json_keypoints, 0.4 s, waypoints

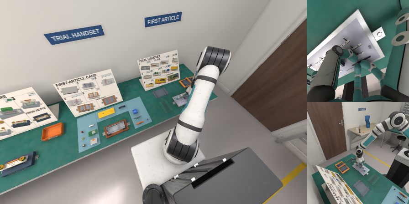R 414 -403 17, -6 4 -100, -100 -2 6, 12, tips 0 -14 133, 112 -36 129, 9 11 133, -8 11 132, -112 -36 129. Base. Camera 8 154 817, 52 -24 -82, -41 -91 0
{"arm": {"points": [420.9, -407.9, 136.6, 430.1, -403.0, 16.0, 398.1, -403.6, 17.8], "thumb": [0.0, -13.6, 132.6], "index": [112.1, -36.4, 129.5], "middle": [8.9, 11.4, 132.9], "ring": [-8.4, 11.2, 132.3], "little": [-112.4, -36.3, 129.2]}, "base": [0.0, 0.0, 0.000]}

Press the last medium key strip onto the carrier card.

{"arm": {"points": [418.5, -408.5, 125.1, 426.1, -404.4, 4.4, 394.4, -404.7, 6.6], "thumb": [0.0, -13.5, 132.6], "index": [111.9, -36.2, 129.7], "middle": [8.7, 11.3, 132.7], "ring": [-8.3, 11.3, 132.2], "little": [-112.1, -36.2, 129.4]}}
